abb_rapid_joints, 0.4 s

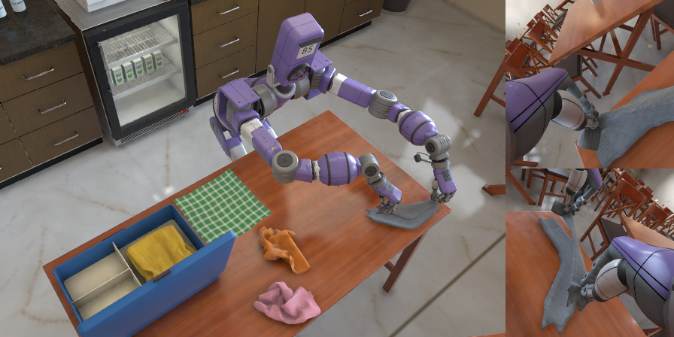R joints 122 10 -79 67 64 -63 30, 682 65 92, 3 1 -100, 87 49 3, 0, tips 14 38 125, 21 49 125, 4 49 126, -13 47 122. L joints 122 27 -70 40 75 -59 -2, 775 243 93, 3 -1 -100, -97 23 -3, 0, tips 15 -38 126, 21 -51 126, 4 -50 126, -13 -47 122. Torso joints 261. Base. Camera 1143 -976 1486, -50 41 -77, 61 80 3
T_ROB_R: MoveAbsJ [122.2,10.2,-79.2,66.5,63.8,-63.1,29.6], vmax, fine, tool0;
T_ROB_R: g_MoveTo 0.0;
T_ROB_R: Set_thumb [14.5,37.6,125.2];
T_ROB_R: Set_index [21.2,48.6,125.1];
T_ROB_R: Set_middle [4.4,49.1,126.1];
T_ROB_R: Set_ring [-12.5,47.0,121.8];
T_ROB_L: MoveAbsJ [121.6,27.1,-70.4,40.0,75.4,-59.0,-2.3], vmax, fine, tool0;
T_ROB_L: g_MoveTo 0.0;
T_ROB_L: Set_thumb [14.6,-38.0,125.9];
T_ROB_L: Set_index [20.8,-51.0,125.8];
T_ROB_L: Set_middle [4.3,-49.7,126.1];
T_ROB_L: Set_ring [-12.8,-47.3,121.7];
Set_torso [261.0];
Set_base [0.0,0.0,0.0];

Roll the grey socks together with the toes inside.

T_ROB_R: MoveAbsJ [122.7,8.8,-78.2,60.6,65.9,-63.0,24.9], vmax, fine, tool0;
T_ROB_R: Set_thumb [16.5,53.5,119.6];
T_ROB_R: Set_index [20.2,41.3,122.3];
T_ROB_R: Set_middle [4.7,43.5,123.3];
T_ROB_R: Set_ring [-12.5,46.9,121.8];
T_ROB_L: MoveAbsJ [120.7,28.6,-71.0,45.0,72.1,-55.1,2.2], vmax, fine, tool0;
T_ROB_L: g_MoveTo 0.3;
T_ROB_L: Set_thumb [16.3,-55.3,120.5];
T_ROB_L: Set_index [20.4,-43.8,123.1];
T_ROB_L: Set_middle [4.2,-44.5,123.5];
T_ROB_L: Set_ring [-12.8,-47.2,121.7];
Set_base [0.0,0.1,0.0];
